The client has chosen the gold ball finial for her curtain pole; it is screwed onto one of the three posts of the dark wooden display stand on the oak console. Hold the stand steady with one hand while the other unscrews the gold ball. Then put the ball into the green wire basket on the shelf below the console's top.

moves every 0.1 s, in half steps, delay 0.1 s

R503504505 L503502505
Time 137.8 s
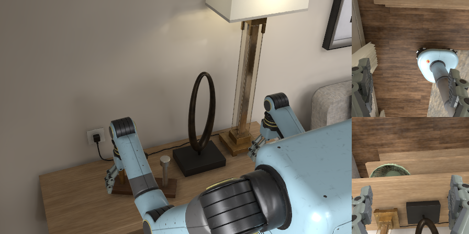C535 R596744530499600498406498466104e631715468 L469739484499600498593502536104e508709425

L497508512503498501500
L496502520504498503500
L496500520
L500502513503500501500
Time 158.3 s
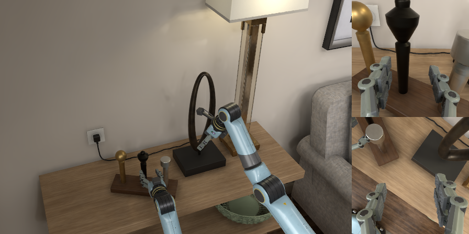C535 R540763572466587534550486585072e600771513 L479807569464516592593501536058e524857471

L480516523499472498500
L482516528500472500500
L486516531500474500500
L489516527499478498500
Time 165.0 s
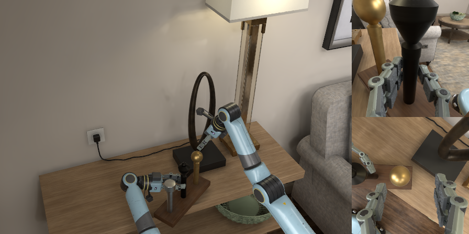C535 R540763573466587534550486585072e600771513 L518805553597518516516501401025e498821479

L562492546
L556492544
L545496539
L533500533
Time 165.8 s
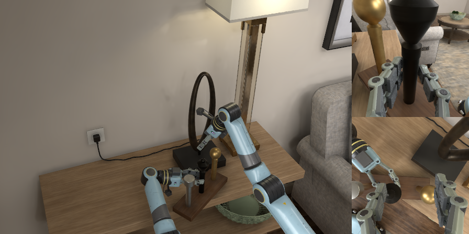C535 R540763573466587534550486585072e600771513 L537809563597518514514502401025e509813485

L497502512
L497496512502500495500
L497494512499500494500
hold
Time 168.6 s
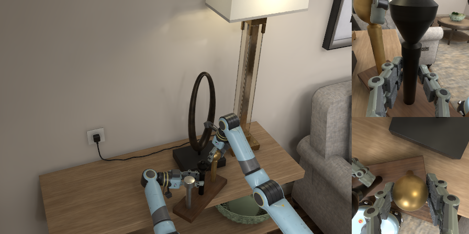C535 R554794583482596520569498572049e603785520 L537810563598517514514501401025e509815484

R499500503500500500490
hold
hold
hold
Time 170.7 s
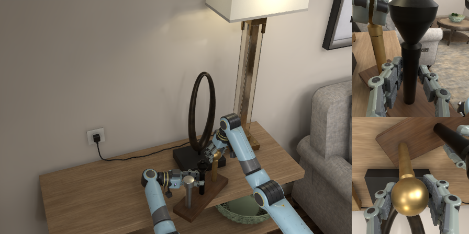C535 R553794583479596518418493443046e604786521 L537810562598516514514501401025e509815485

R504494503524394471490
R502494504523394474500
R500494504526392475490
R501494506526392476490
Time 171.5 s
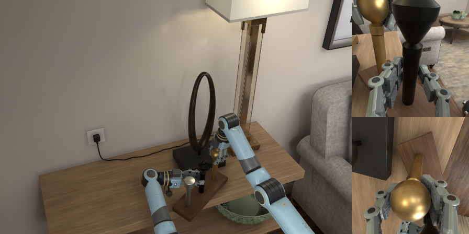C535 R554795582484598515563522425041e604782520 L537809563597516515515506401026e509816484

R497488512528392484500
R496488511526392485500
R498486510526392485500
R498486510523400487517
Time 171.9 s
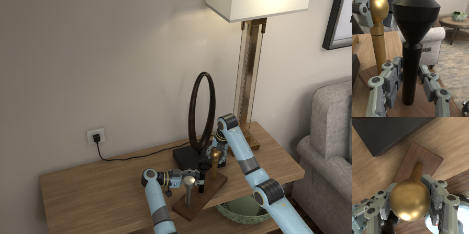C535 R554795582485597517599515498040e603783520 L537809563597516516515504401026e509816484

R500486509514438493500
R501488506506478499500
hold
R499502503499506503500
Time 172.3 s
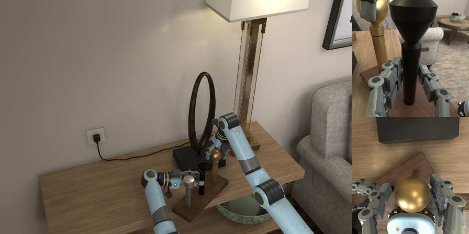C535 R554793583483597519593509536063e603784520 L537810563598516514515501401025e509815485

R500504504492546511500
R500504504484588518500
R499502503480606523500
R499502503480608523500
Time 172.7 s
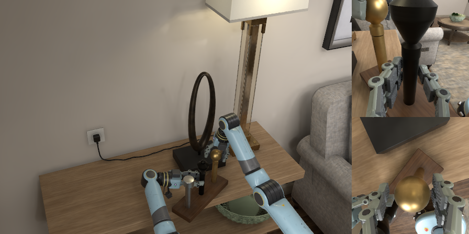C535 R554793583483596520598519493065e603785520 L537810563598516514515500401025e509815484

R500502504479608521500
R500502504479608521500
R499500503480608523500
R501500502480610523500
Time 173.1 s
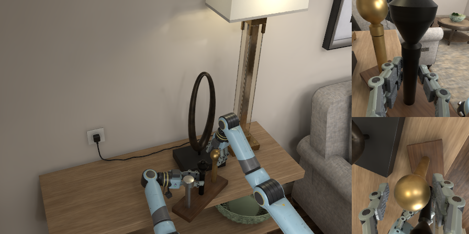C535 R553793583483597519557526422065e603783520 L537810563598516514515500401025e509815484

R502502504480610523500
R500502504480608523500
R499502503480608523500
R499500503479608521500
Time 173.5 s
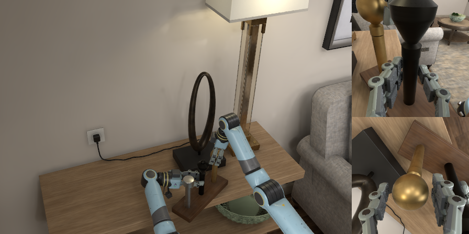C535 R553793583482597519477515404065e603784520 L537810563598516514515500401025e509815484

R499502503479608521500
R500500504480610523500
R502502504480610523500
R502500504480608523500
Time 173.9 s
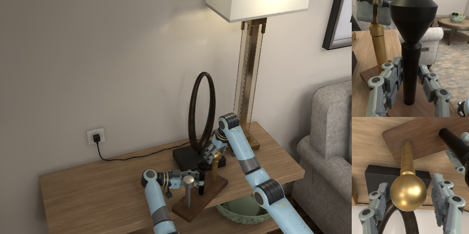C535 R553793583483597519413494452065e603784520 L537810563598516514515500401025e509815484

R499502503480608523500
R499500503481602520460
R499502503488564512460
R500500504495522504460
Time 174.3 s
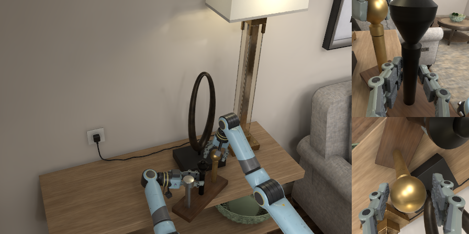C535 R553793583483597519406478526063e603784520 L537810563598517514515500401025e509815484

R500502504500502500460
R499500503501498502460
R501500502500498500490
R499502503499500498490
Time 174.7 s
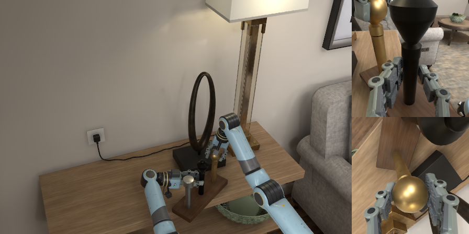C535 R553793583482596519408477530046e603785520 L537810563598516515515500401025e509815484

R499500503499500498490
hold
hold
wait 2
R501502502508454489500
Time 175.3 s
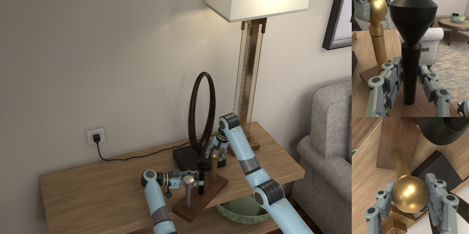C535 R553793583482596519407477530046e603784520 L537810563598516515515500401025e509815484

R501502502517408481500
R502504504519392475500
R502504504519390471500
R502504504523390469500
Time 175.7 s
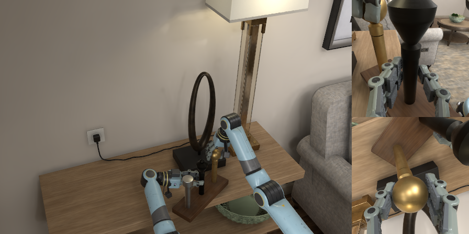C535 R553793583478596519404483477047e604786521 L537810563598516514515499401025e509814485

R502502504525390468490
R502502504526390470490
R501498502527390472490
R501496502525390473490
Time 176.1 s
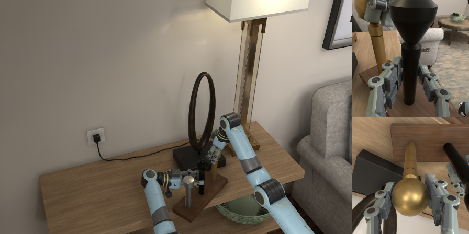C535 R553794583480596517452506412047e604784521 L537810563598516515515502401025e509816484

R500496504525390473490
R498498505526390475490
R498498505525390477490
R496496506525390477500
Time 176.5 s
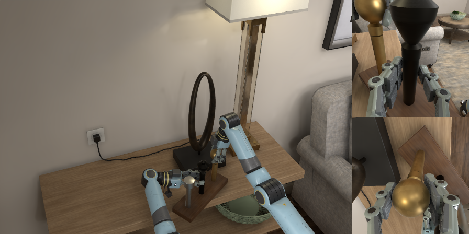C535 R554794583482597517533522408046e604782520 L537810563597517515514504401025e509816484

R496494506525390479500
R496494506525390482500
R499496507525390482500
R500494504524390480500
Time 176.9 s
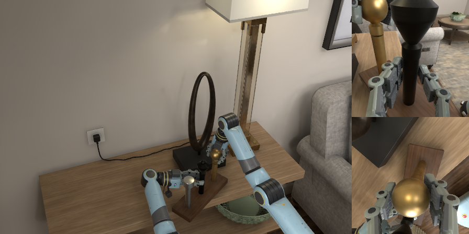C535 R554794583483597518592522467046e603783520 L537810563598516515514503401025e509815484

R500494504521398479518
R502494504513438485500
R502498504504478494500
hold
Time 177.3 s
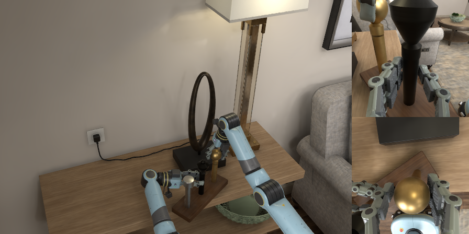C535 R554793583482596520593510535060e603784520 L537810563598516515515501401025e509815484

R500504504498508501500
R499502503491546509500
R499502503484586518500
R500502504482606522500
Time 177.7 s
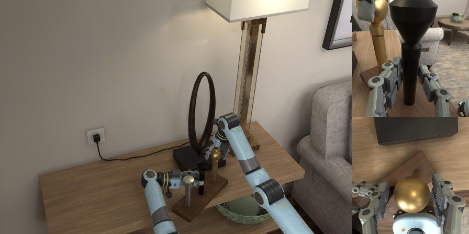C535 R554793583483597519597513523065e603783520 L537810563598516515515501401025e509815484

R500502504480608523500
R499502503480608523500
R500502504480610523500
R500502504479610521500
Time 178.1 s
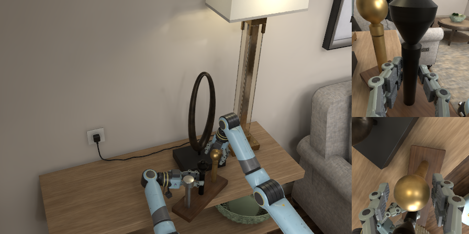C535 R554793583482596520579526445065e603784520 L537810563598516515515501401025e509815484

R500500504479608521500
R499500503480608523500
R499502503480608523500
R502502504480608523500
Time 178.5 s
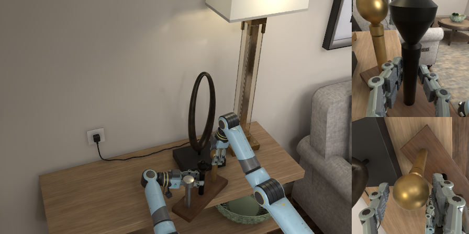C535 R553793583483597519508521403065e603783520 L537810563598516515515501401025e509816484

R502500504480610523500
R499502503480610523500
R499502503480608523500
R499502503480608523500
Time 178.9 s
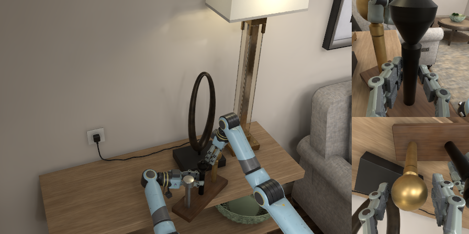C535 R553793583482597519431502427065e603784520 L537810563598516515515501401025e509815484

R500502504480608523500
R500502504480608523500
R502500504481602520460
R501502502486564513460
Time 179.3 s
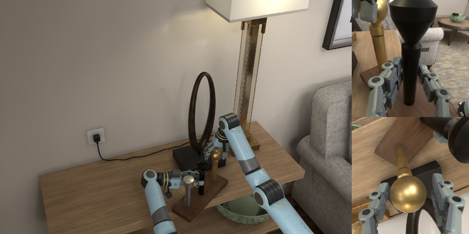C535 R553793583482596520402482501065e603784520 L537810563598516515515501401025e509816484

R499502503495522504460
R500502504500502500460
R497500504500498500490
R499500503500500500490
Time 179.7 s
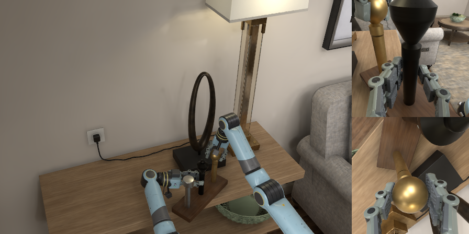C535 R554793583483597519407477530047e603784520 L537810563598516515515500401025e509815484

R501500502501492497490
R501500502508454489500
R502500504516414482500
R502502504519394475500
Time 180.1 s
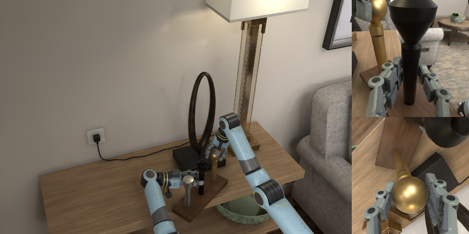C535 R553793583481596519404478516047e603785521 L537810563598516515515500401025e509815484

R502504504521390470500
R502504504525390468500
R502502504525390468500
R502500504524390471490
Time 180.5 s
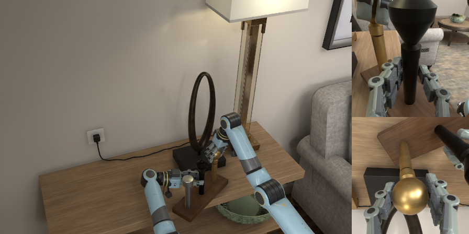C535 R553793583479596518421494439048e604784521 L537810563598516515515501401025e509815484

R500498504525390473490
R500496504526390475490
R500496504526390475490
R499496503526390475490
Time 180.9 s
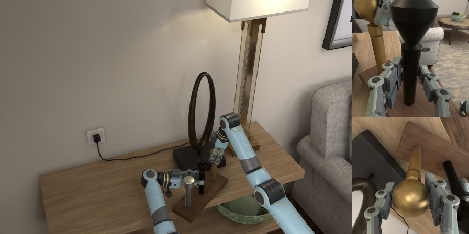C535 R554793583481597517492516402046e604783520 L537809562598516515515503401025e509816484

R498496505526390476490
R496496506525390477500
R496496506525390479500
R496494506525390479500
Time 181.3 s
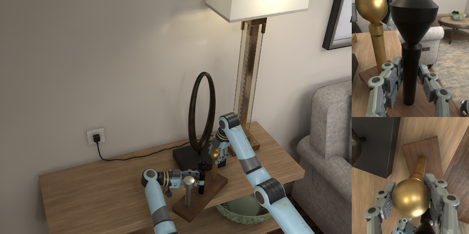C535 R554794583483597517569524431046e604782520 L537810563598517515514504401025e509816484

R498494505524390480500
R499494503520392477500
R500492504517400479500
R500492504510436489500
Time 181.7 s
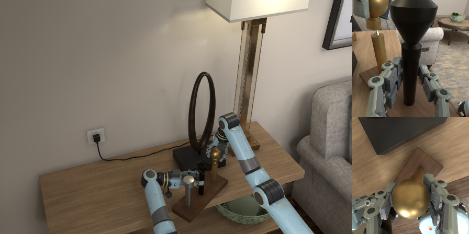C535 R553792583483597520598516508044e603783520 L537810563598516515515501401025e509815484

R502498504505476496500
R500502504
hold
hold
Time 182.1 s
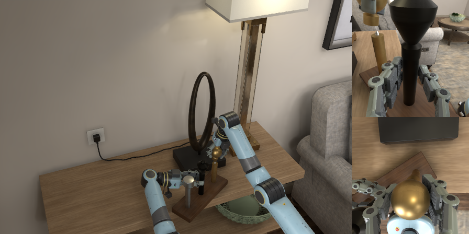C535 R553791583483597520593509537042e604781519 L537810563598516515515501401025e509815484

hold
hold
R499498503
hold
hold
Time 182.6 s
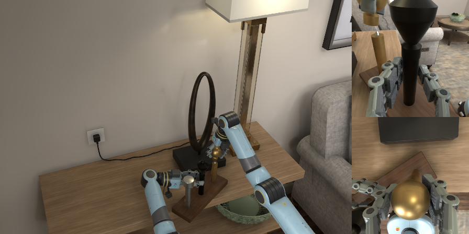C535 R553791583483597520593509537042e604781519 L537810563598516515515501401025e509815484

R500500504
hold
hold
R501500511502502499500
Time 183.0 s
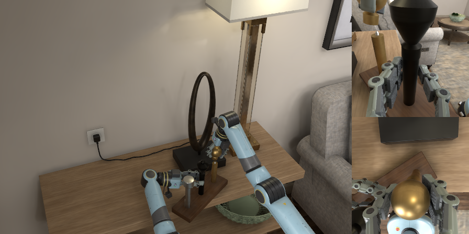C535 R553791583483597520593509537042e604780519 L537810563598516515515501401025e509815484

R505500520506504499500
R512502539518508496500
R522506560531516490500
R540508570540526481500
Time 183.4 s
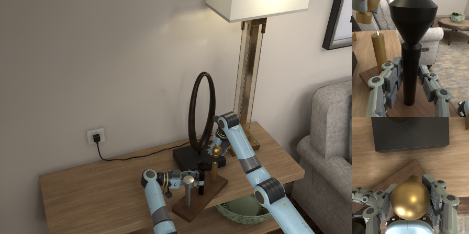C535 R555791589487595530594503533042e604781519 L537810563598516515515501401025e509815484

R559508569544534477500
R580510548544540477500
R597516523540546477500
R604528495533548482500
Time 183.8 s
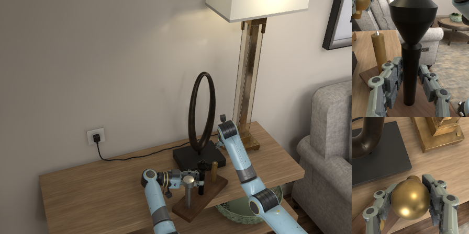C535 R570793600513581558598481505042e600798521 L537810563598516515515501401025e509815484

R603538475524546486500
R597550461518544491500
R591556455515540495500
R588564452514534496500
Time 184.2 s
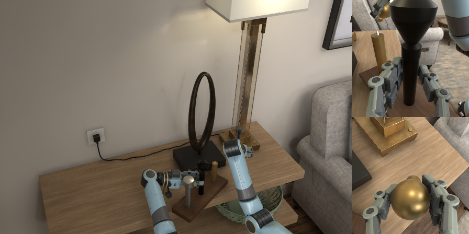C535 R591801594538567564592476470042e599823518 L537810563598516515515501401025e509815484

R586568453512530497500
R582572454511526495500
R580574458511522495500
R577576461512516492500
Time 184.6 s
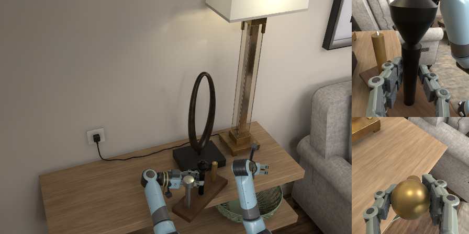C535 R609815583552559561584477451042e601845510 L537810563598516514515501401025e509815484

R576578464515510490500
R573582472518502487500
R565588483521490483500
R547592496524474484500 L498488514
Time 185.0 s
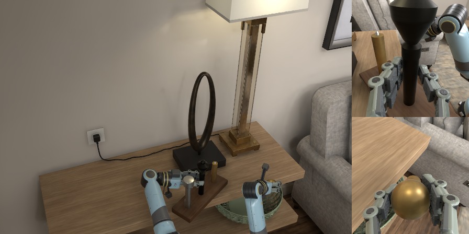C535 R624831575559547566580477445042e609866497 L537810563598516514515501401025e509815484

R526590503528460489500 L498480514
R496586506527450501500 L497468512
R471580505521444512500 L497464512
R457570498512444525500 L496472515
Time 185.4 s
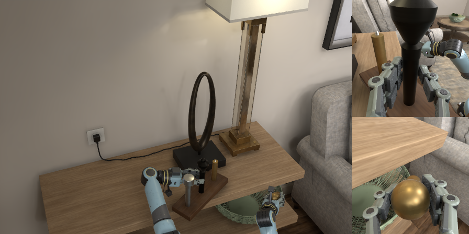C535 R627850575536530588593482468042e628885474 L537806563598516514514501401025e509814485

R455556488504448536500 L496482515
R461540483498460534500 L496488515
R470526483496472529500
R485514492495484518500
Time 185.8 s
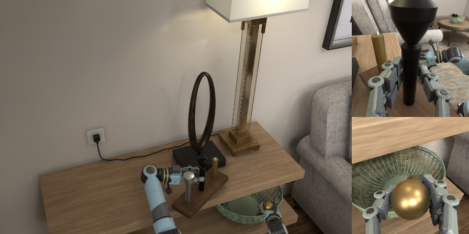C535 R618860572500532595600505499042e650890463 L537804563598516514514501401025e509811485

R496506500
hold
hold
hold
hold
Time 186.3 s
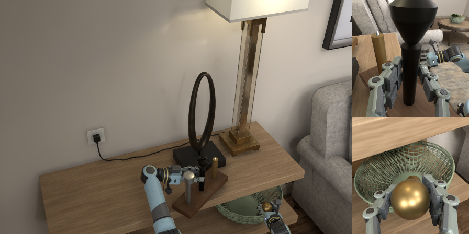C535 R617861571494533594599510503042e656889463 L537804563598516515515501401025e509811485

L497492512
R502504499 L499490512
hold
L498492514
hold
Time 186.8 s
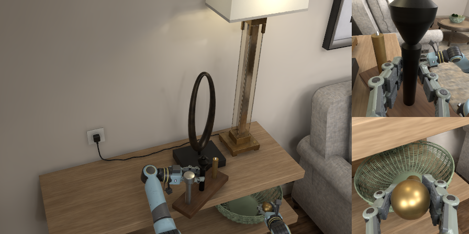C535 R617861571494533594599510503042e656889463 L537804562598516514515501401025e509812485

hold
R501506506499500503500 L489492510
R499510512498502505500 L482494504
R497516521497504512500 L467494496
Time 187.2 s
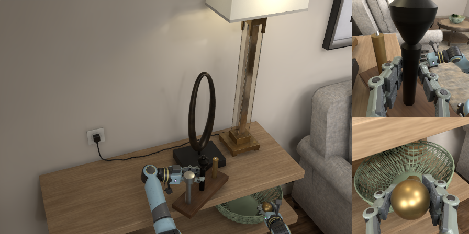C535 R617861571494534594599511503042e656889463 L537803562598516514514501401025e509812485

R494522529496504520500 L453494489
R491526537495506527500 L440494480
R491528537492508530500 L433496474
R490526536490508531500 L427496473499496498500
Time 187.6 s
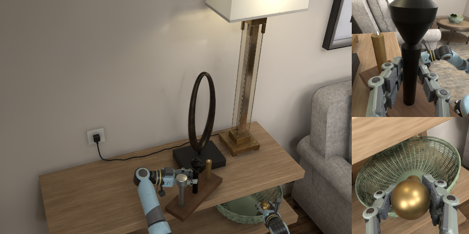C535 R616865577493536593597524498042e655888467 L528803558598516515515501401025e504816483

R490524536492510530500 L427496473499490498500
R490522536492510530500 L429494476501482497500
R490522536492510530500 L434496482501474497500
R492522535492510530500 L446496493501468497500
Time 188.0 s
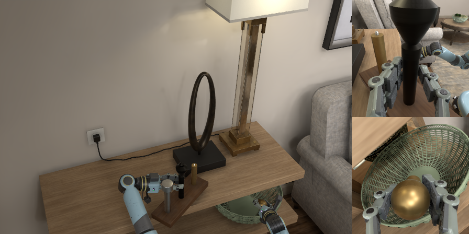C535 R614870585491540591588546488042e653887473 L512804550596517522522500403025e495824477

R492522535492510530500 L458494500501466497500
R492522535492510530500 L469494508501466497500
R491522537490510531500 L476494514501464497500
R490528540490510529500 L481494520501464497500
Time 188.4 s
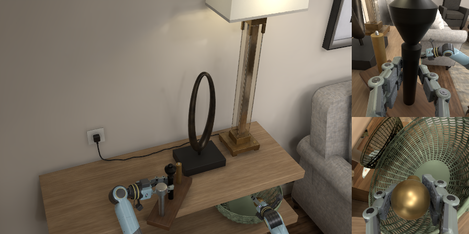C535 R612874592489543590574564478042e652885479 L502804550587517547547500412025e490837469

R490528545490510527500 L483494521501464497500
R490530545490510525500 L484494523501464497500
R490532545490508520500 L483494526501464497500
R491536546490504511500 L486494527501464497500
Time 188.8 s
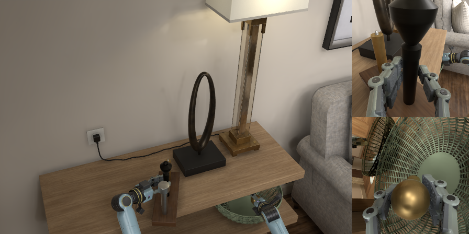C535 R611879601487548587557575467042e650882486 L498804554570517570571500429025e490845465

R493538545490500502500 L484496527503464496500
R491540542492496493500 L484494527503464496500
R492542539493494486500 L482494528501464497500
R492540535494490478500 L481494529502464499500
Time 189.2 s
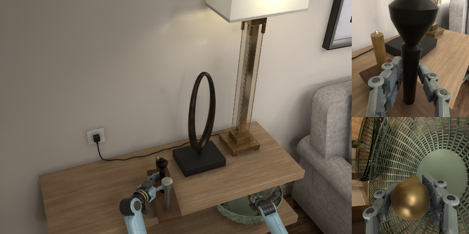C535 R609887611487553584554575461042e646878493 L494804559547517587588500452025e494851464

R491538528496484473500 L479496530504462498500
R491536524495482471500 L476494529504462498500
R494536520495482471500 L476492529502464499500
R494532516497482470500 L473494528502464499500
